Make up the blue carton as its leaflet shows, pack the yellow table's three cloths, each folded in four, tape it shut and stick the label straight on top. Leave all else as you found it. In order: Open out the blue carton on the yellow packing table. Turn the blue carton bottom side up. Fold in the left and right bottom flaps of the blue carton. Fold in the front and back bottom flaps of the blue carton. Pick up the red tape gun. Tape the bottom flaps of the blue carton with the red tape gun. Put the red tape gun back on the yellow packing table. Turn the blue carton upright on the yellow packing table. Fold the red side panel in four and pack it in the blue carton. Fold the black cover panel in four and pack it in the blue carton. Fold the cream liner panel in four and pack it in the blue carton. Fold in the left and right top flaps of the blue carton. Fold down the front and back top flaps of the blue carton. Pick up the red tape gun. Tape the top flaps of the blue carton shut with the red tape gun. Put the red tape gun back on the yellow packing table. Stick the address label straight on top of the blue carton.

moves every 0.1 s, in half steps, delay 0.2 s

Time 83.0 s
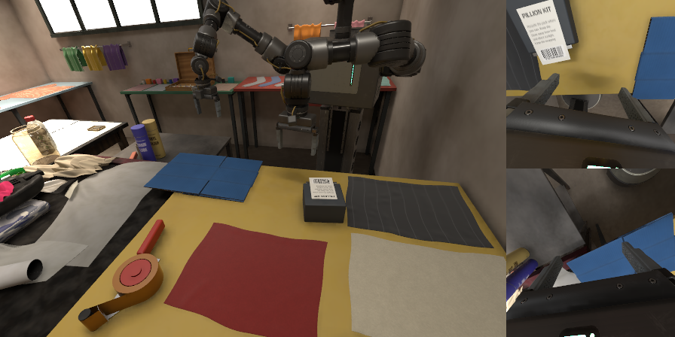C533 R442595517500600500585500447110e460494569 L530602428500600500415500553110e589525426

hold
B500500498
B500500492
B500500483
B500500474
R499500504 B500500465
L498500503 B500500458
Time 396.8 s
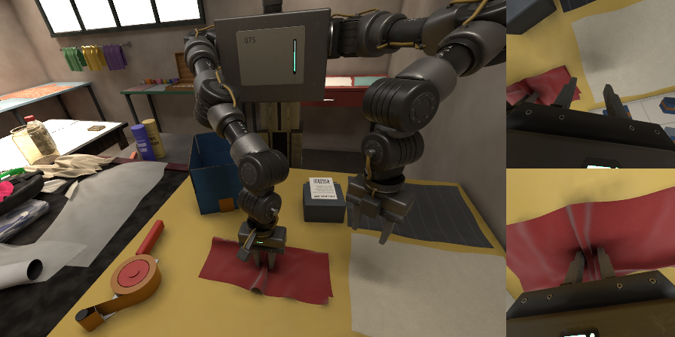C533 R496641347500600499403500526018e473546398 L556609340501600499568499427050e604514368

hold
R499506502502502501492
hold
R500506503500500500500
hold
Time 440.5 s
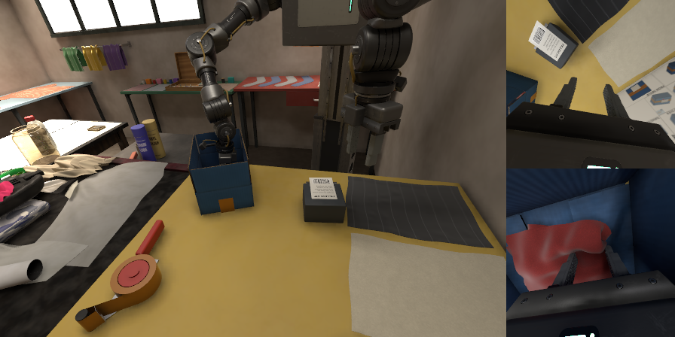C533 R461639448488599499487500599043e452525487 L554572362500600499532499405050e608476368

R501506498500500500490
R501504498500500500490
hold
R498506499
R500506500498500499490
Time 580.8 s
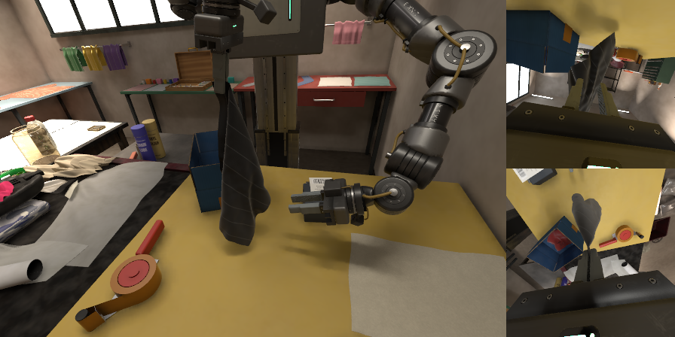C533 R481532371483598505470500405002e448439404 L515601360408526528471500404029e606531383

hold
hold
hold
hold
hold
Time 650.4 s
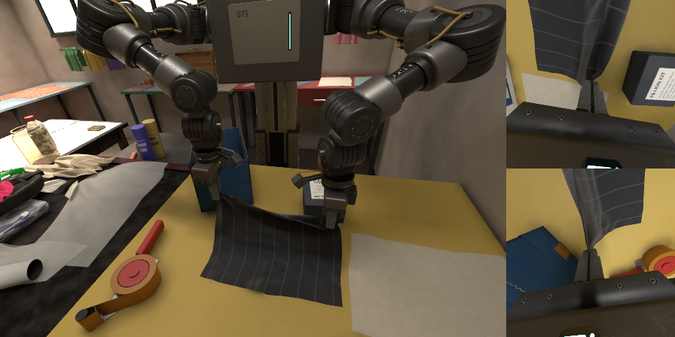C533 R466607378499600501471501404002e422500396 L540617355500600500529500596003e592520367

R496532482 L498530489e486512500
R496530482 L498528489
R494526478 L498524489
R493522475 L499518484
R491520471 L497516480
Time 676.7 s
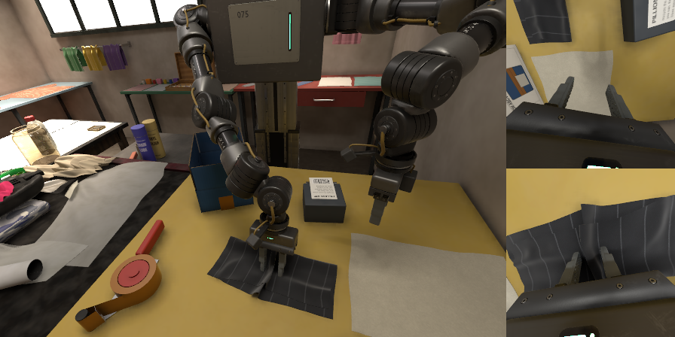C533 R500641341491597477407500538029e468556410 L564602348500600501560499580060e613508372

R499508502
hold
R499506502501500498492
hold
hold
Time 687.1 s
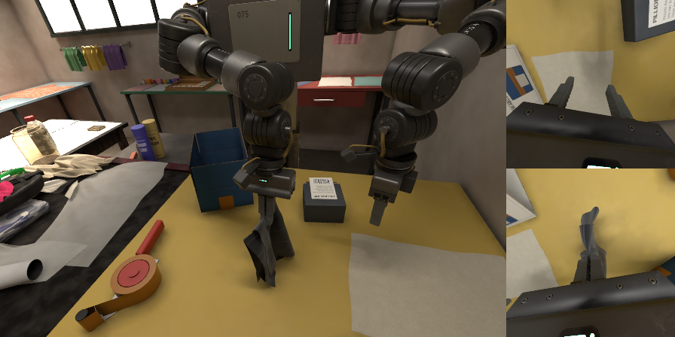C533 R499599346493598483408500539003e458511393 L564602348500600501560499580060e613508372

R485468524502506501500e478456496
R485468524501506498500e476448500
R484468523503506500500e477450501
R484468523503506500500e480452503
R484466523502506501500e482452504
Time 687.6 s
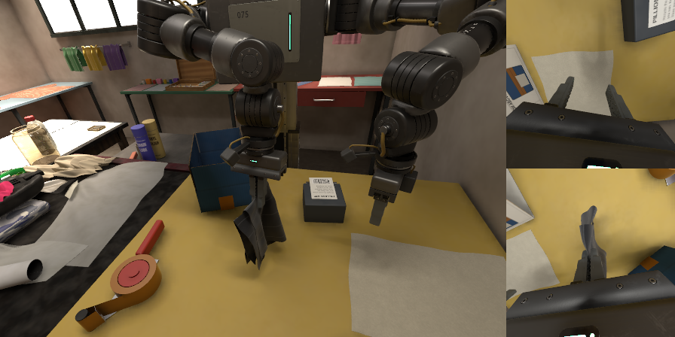C533 R494589353492598484411500545003e451499392 L564602348500600501560499580060e613508372

R484468526502506501500e481452506
R484468526500506500500e481456506
R483470527500510500500e483458507
R485468528501512498500e483462507
R483468530503512500500e484462508
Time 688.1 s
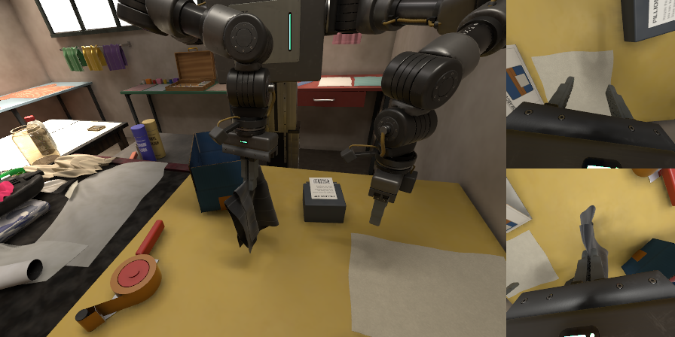C533 R490582358491598485413500549003e447488394 L564602348500600501560499580060e613508372

R483470530502512501500e487458511
R485470531502514501500e489458512
R485470531500514500500e485464511
R483470530500512500500e479474509
R482472532500512500500e480472510
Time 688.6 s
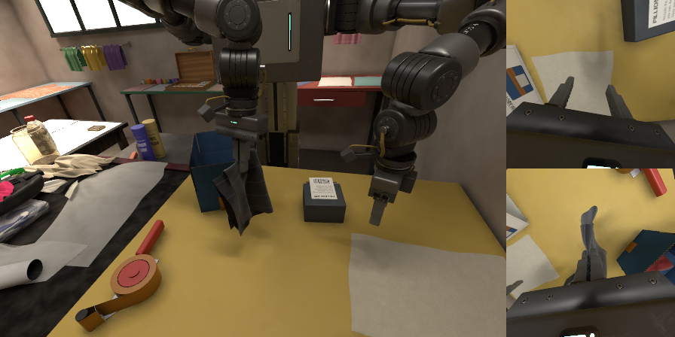C533 R486573366490599487420500560003e442478396 L564602348500600501560499580060e613508372

R483472530502512501500e488462513
R487476525502512501500e495462514
R494486515e499476509
hold
R500500500
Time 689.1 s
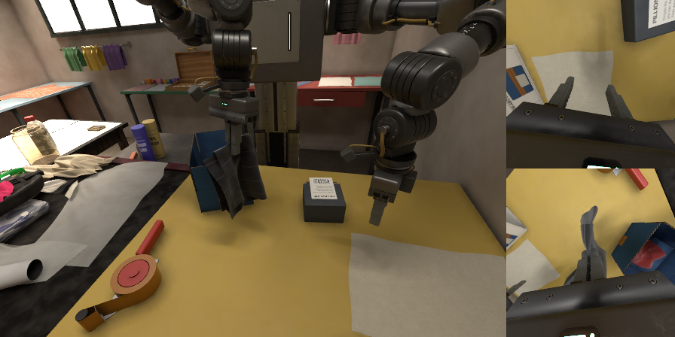C533 R482567373489599488426500567003e440470399 L564602348500600501560499580060e613508372

hold
hold
hold
hold
hold
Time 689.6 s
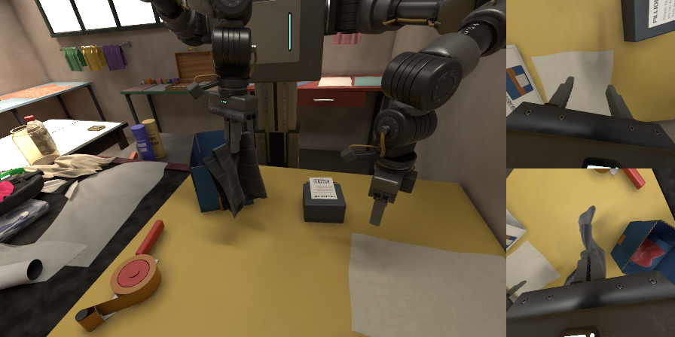C533 R482567373488599488426499567003e440470399 L564602348500600501560499580060e613508372

hold
hold
hold
hold
hold
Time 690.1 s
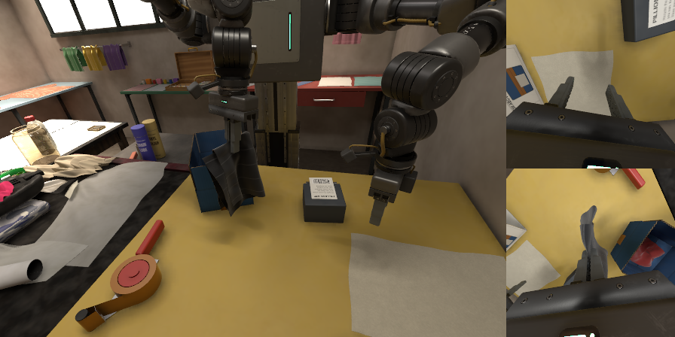C533 R482567373488599488426499567003e440470399 L564602348500600501560499580060e613508372

hold
hold
hold
hold
hold
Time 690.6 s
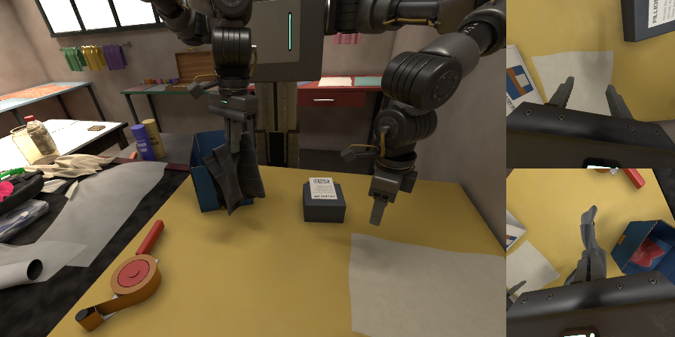C533 R483567373488599488426499567003e440470399 L564602348500600501560499580060e613508372

hold
hold
hold
hold
hold
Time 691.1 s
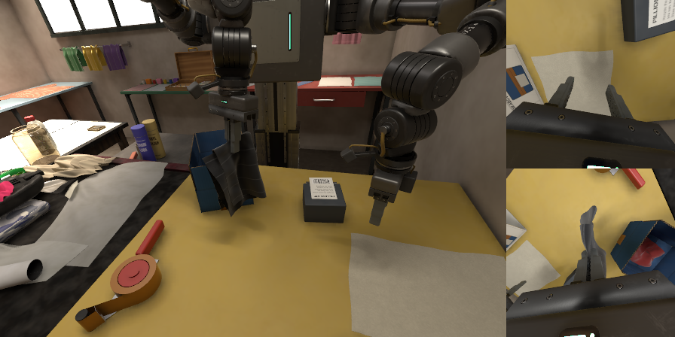C533 R482567373488599488426499567003e440470399 L564602348500600501560499580060e613508372

hold
hold
hold
hold
hold
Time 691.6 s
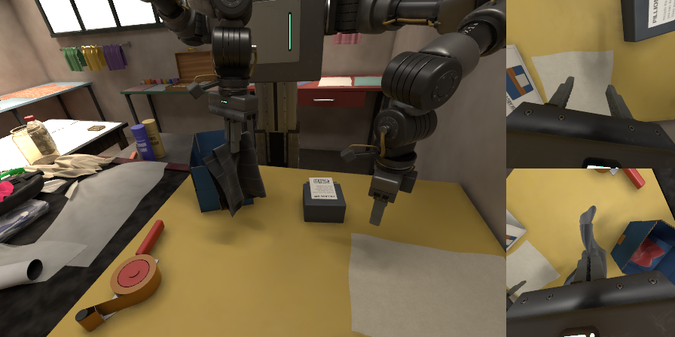C533 R482567373488599488426499567003e440470399 L564602348500600501560499580060e613508372

hold
hold
R500494500 L500494500
R500482500e497482500 L500482500e502482501
R499464502e497464500 L500464500e500466500
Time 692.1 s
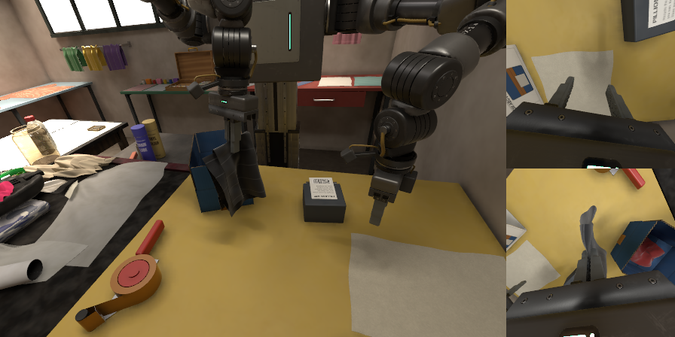C533 R482567373488599488426499567003e440470399 L564602348500600501560499580060e613508372

R499450502e497452500 L499450502e502452501
R499442502e498446503 L499442502e502448501
R500448500e499450502 L499446502e502450501
R500454500e500454500 L500454500e500454500
R500456500e500454500 L500458500e500454500
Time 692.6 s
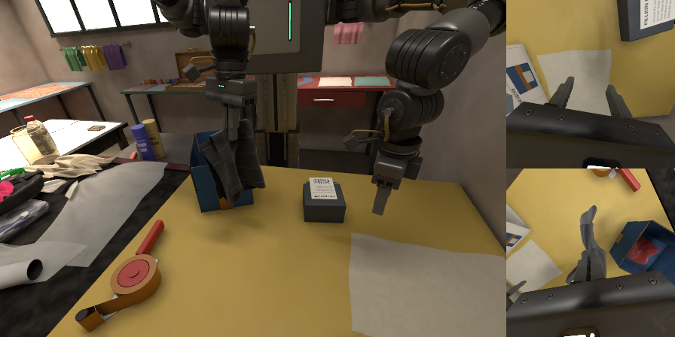C533 R482556373488599488426499567003e439458400 L564591348500600501560499580060e613496372

R500460500e500458500 L500462500e500458500
R500474500e501470496 L500474500e498468499
hold
hold
L500500500
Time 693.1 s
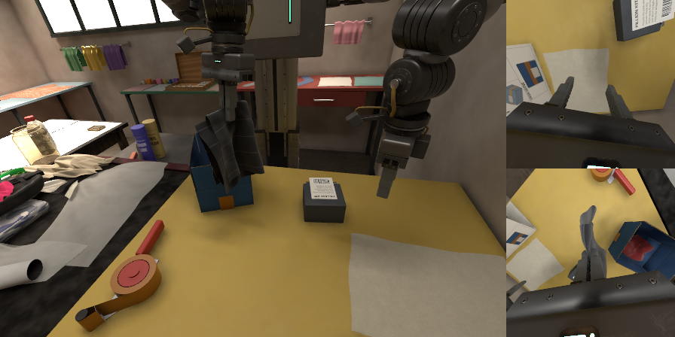C533 R482547373488599488426499567003e440450399 L564582348500600501560499580060e613488372

hold
hold
hold
hold
hold
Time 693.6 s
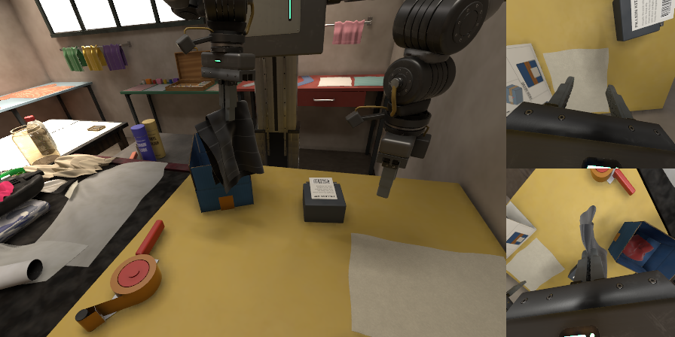C533 R482547373488599488426499567003e440450399 L564582348500600501560499580060e613488372

R497498505500486500500
R493498513500474500500
R491498516500466500500
R490500517500466500500
R492500519501466498500
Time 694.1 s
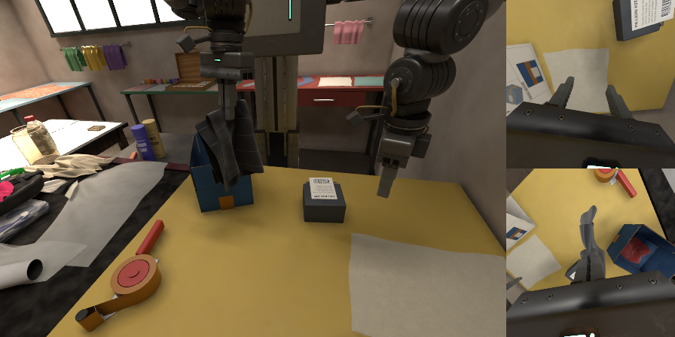C533 R482547374490599487418499558003e437449400 L564582348500600501560499580060e613488372

R493500517501466498500
R492498514500466500500
R492498514500466500500
R491498516500466500500
R493498517500464500500e479490509
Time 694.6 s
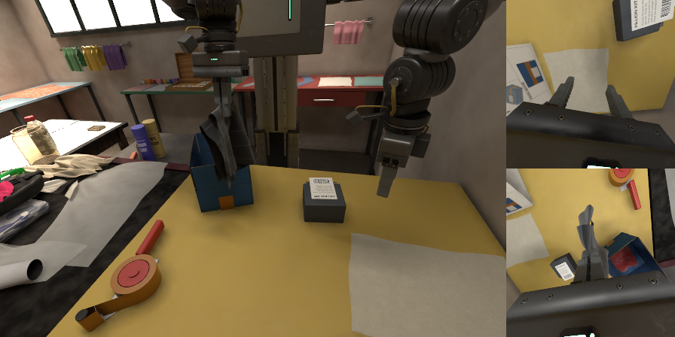C533 R479547378495599484404500528003e431448401 L564582348500600501560499580060e613488372

R493500517500466500500e481490509
R493500517501466498500
R493500517501466498500
R493500517500466500500
R491498516500466500500
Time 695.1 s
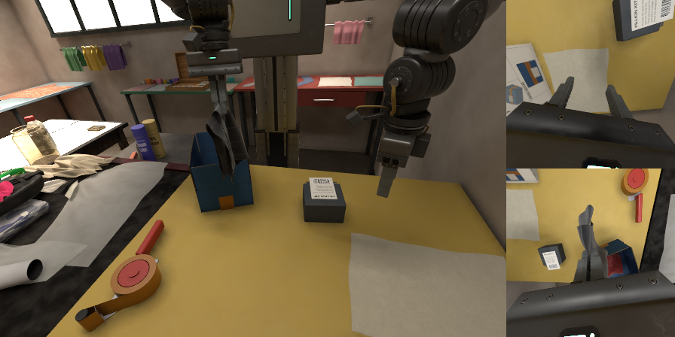C533 R478547382500599484400500500003e426447403 L564582348500600501560499580060e613488372

R493498517500466500500
R493498517500466500500
R492500519500464500500
R490500517502466501500
R492500519503466500500e480496510
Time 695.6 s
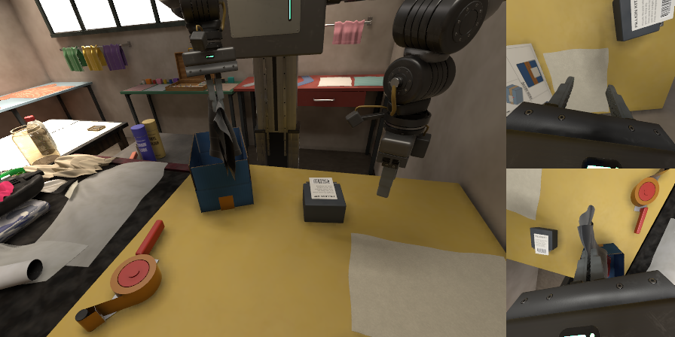C533 R476547386505599484404500470003e420447405 L564582348500600501560499580060e613488372

R492500521501466498500
R491500526500466500500
R490502527500466500500
R490502527500466500500
R490502527500466500500
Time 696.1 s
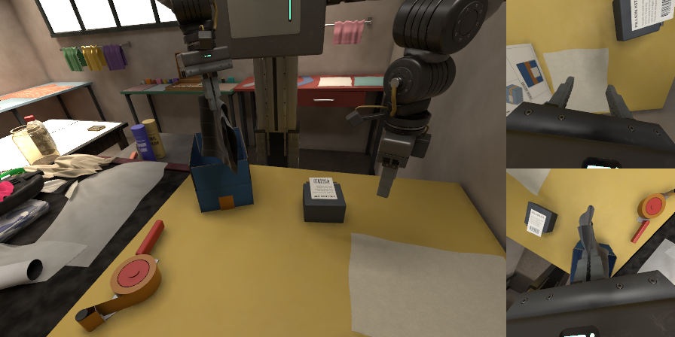C533 R473547392509599487418500443003e415446407 L564582348500600501560499580060e613488372

R490502527500466500500
R490502527502466501500
R490502527502466501500
R489502529500466500500
R490502527500466500500e487498508
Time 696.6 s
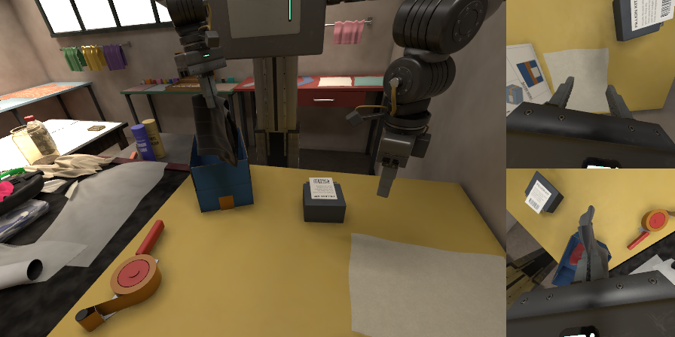C533 R471548399512599491439500421003e409447409 L564582348500600501560499580060e613488372

R489504529500464500500
R490502527502466501500
R489502529502466501500
R490502527500466500500
R489502529500466500500
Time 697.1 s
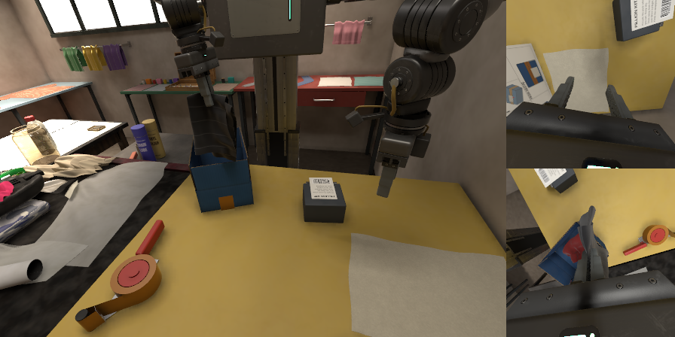C533 R468548406514599495465500406003e405448411 L564582348500600501560499580060e613488372

R490502527500466500500
R489502529500466500500
R490504527500466500500
R490502527500466503500e496498502
R489502526500468503500e498496503
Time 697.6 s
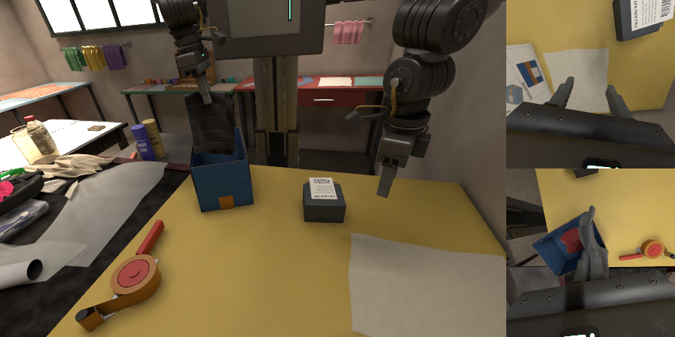C533 R465549413515599499495500400003e401450412 L564582348500600501560499580060e613488372

R493500517500480500500e497498505
R497500508500492500500
hold
hold
hold
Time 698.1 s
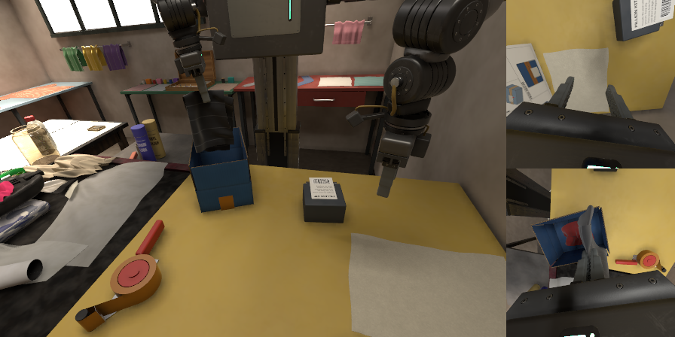C533 R463549417514599501513500401003e401449413 L564582348500600501560499580060e613488372

hold
R502500501
hold
hold
hold
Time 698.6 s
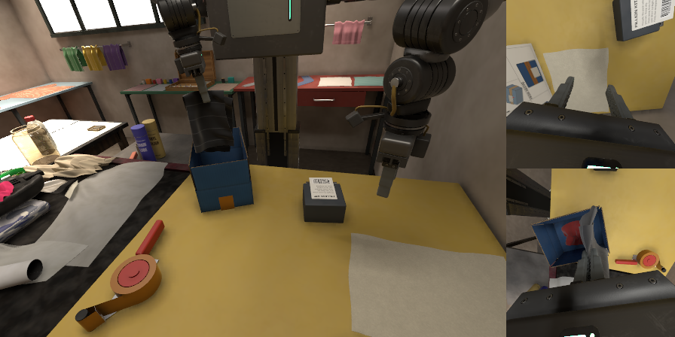C533 R464550417514599502513500401003e401449413 L564582348500600501560499580060e613488372

hold
hold
hold
hold
hold
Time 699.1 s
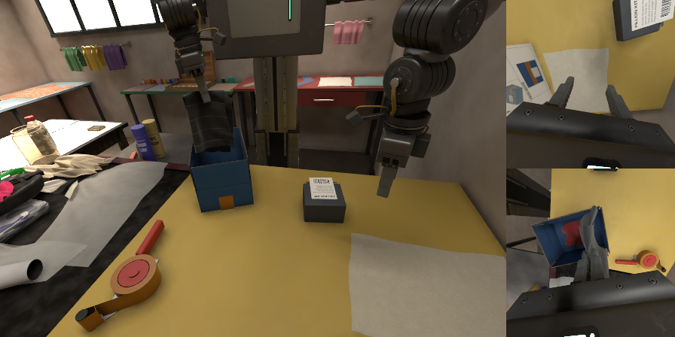C533 R464550417514599502513500401003e401449413 L564582348500600501560499580060e613488372

hold
hold
hold
hold
hold
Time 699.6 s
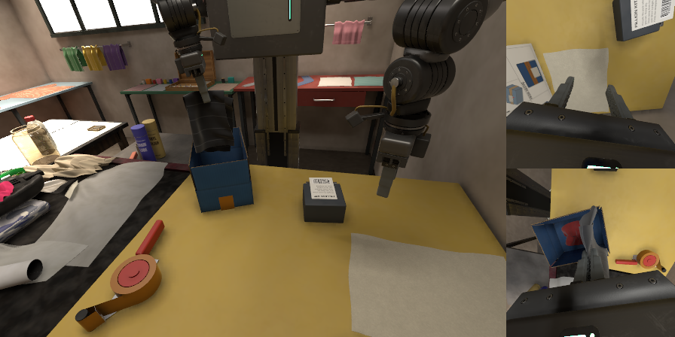C533 R464550417514599502513500401003e401449413 L564582348500600501560499580060e613488372

R500518500
R499536502
R499548502
R499548502
R500546500
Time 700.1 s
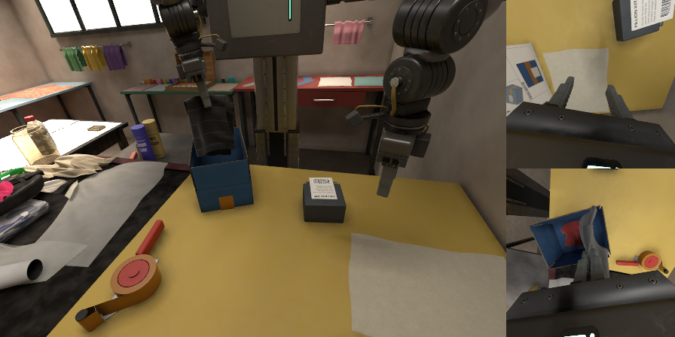C533 R464556417514599502513500401003e402455410 L564582348500600501560499580060e613488372

R500546500
R502546497
R502544494e504540488
R501544491e503536490
R501542488
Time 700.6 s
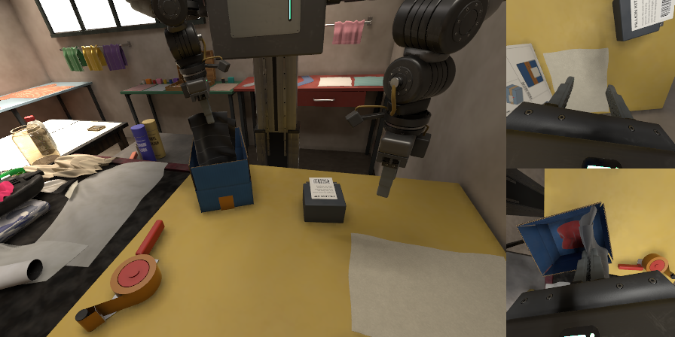C533 R464568417514599502513500401003e403467406 L564582348500600501560499580060e613488372

R501542488
R501542488
R500544490
R500542490
R501542491
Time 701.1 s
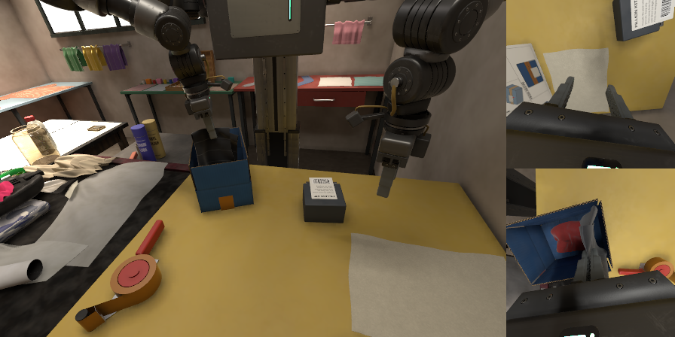C533 R464579414514599502513500401003e403478404 L564582348500600501560499580060e613488372

R503540490
R503540492
R501538496
R500536497
R500536497e506526499
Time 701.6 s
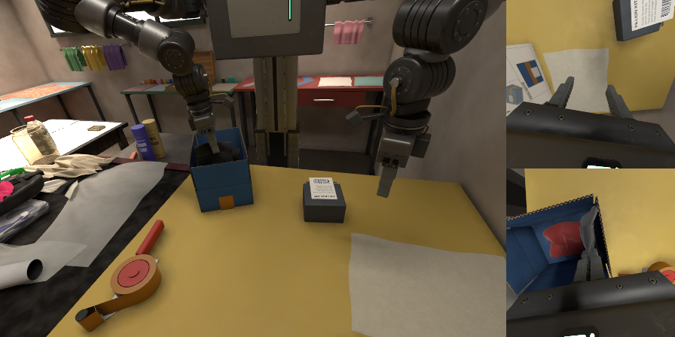C533 R465589412514599502513500401003e403488404 L564582348500600501560499580060e613488372

R500536500
R500534500
R500522500
hold
hold
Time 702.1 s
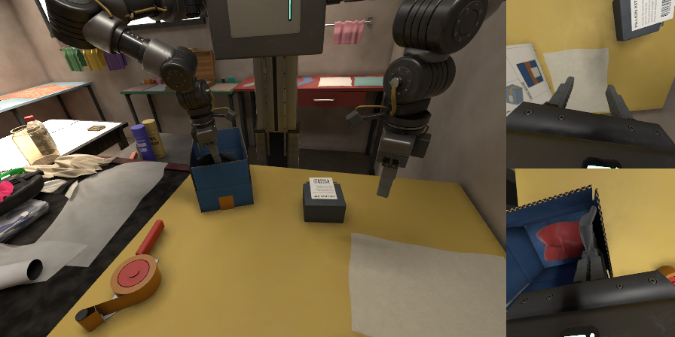C533 R464598411514599502513500401003e404494404 L564582348500600501560499580060e613488372

hold
hold
hold
hold
hold
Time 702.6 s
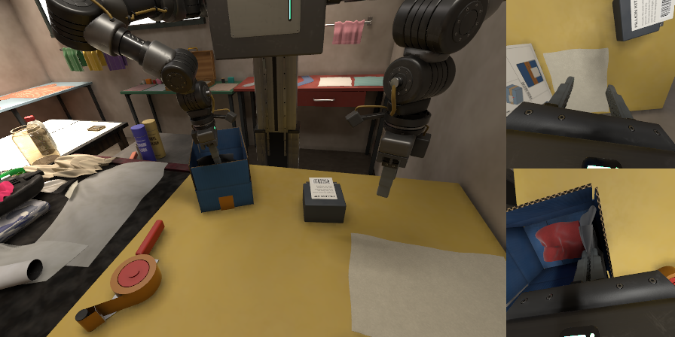C533 R464598411514599501513500401003e404494404 L564582348500600501560499580060e613488372

hold
hold
hold
hold
hold
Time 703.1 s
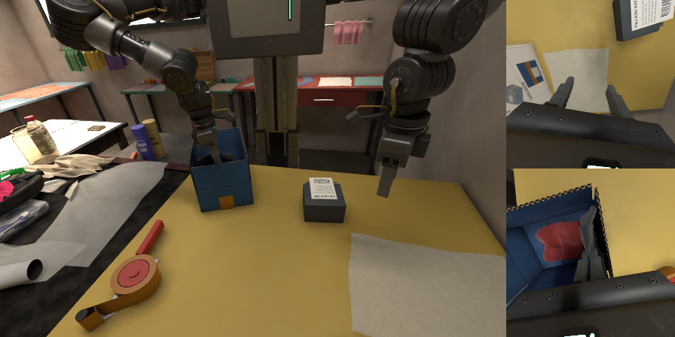C533 R464598411514599502513500401003e404494404 L564582348500600501560499580060e613488372

hold
R500506507
R499514512
R498518516
R497518515e490530510
R497516518e485534514
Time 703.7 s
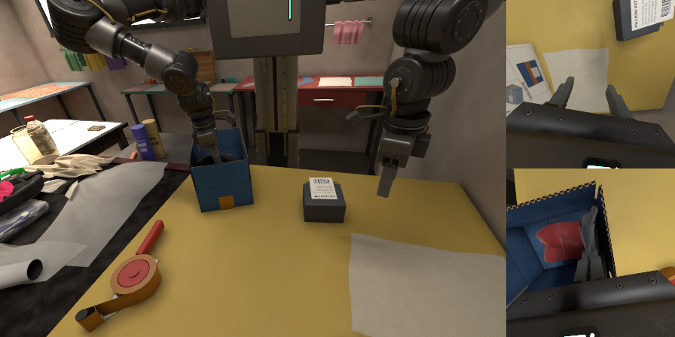C533 R464600413514599502513500401003e404497404 L564582348500600501560499580060e613488372

R498516520e485534514
R496516522
R498516523
R498518523
R498518523
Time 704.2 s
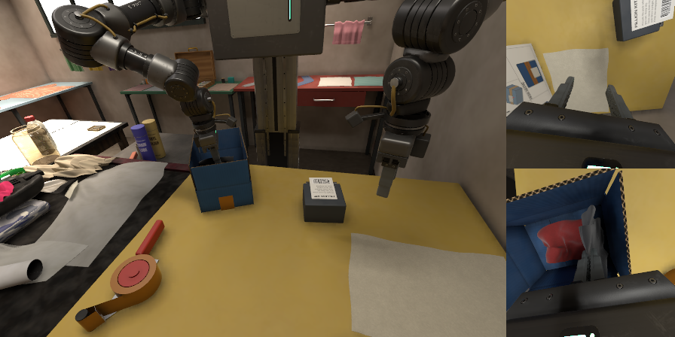C533 R463604418514599502513500401003e401504407 L564582348500600501560499580060e613488372

R497520525503500500500
R496522526
R496524526504498501500
R496526526504498501500e494534515
R497526525504500501500e489540522
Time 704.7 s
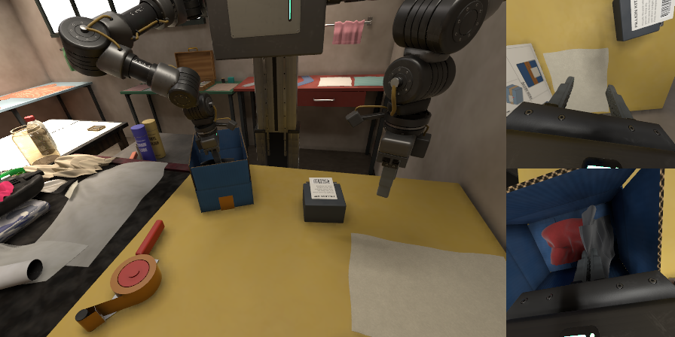C533 R463610425514599503513502401003e400510409 L564582348500600501560499580060e613488372

R496526526506500502500e490538520
R497524525507500500500
R498524523507500500500
R498524520507500500500
R498524520507500500500
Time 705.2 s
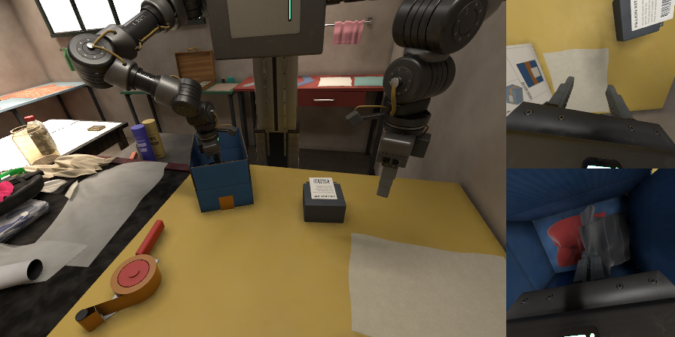C533 R462617431513599509513508401003e399519414 L564582348500600501560499580060e613488372

R498524520507500500500
R498524520507500500500
R498524520506500502500
R498524520506500502500
R496526522509500501500
